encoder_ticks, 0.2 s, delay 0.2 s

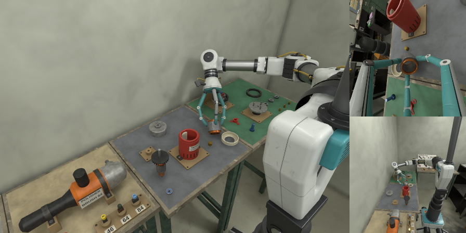R joints 74 48 -78 82 -61 101 -112, 436 -142 52, -59 41 -69, 58 -37 -72, 49, tips 0 -26 197, 31 15 199, -29 16 199. Torso joints 272. Camera -57 424 662, 64 -46 -61, -60 -80 -2
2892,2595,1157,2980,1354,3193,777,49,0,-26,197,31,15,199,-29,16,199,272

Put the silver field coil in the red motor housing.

2957,2573,1178,3050,1266,3207,694,35,0,-19,195,0,6,191,0,7,191,273
